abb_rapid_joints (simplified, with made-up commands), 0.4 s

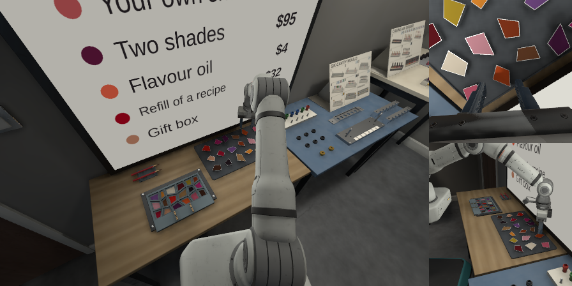R joints 14 61 65 0 54 0, 727 -172 64, 0 0 -100, 25 97 0, 50. Torso joints 484. Base. Camera 0 137 774, 66 -11 -74, -17 -99 0
MoveAbsJ [14.5,61.0,65.2,-0.1,53.8,0.1], v10, fine, tool0;
g_MoveTo 49.5;
Set_torso [484.3];
Set_base [0.0,0.0,0.0];

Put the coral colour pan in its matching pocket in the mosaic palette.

MoveAbsJ [14.3,64.2,64.2,0.0,51.7,0.2], v100, fine, tool0;
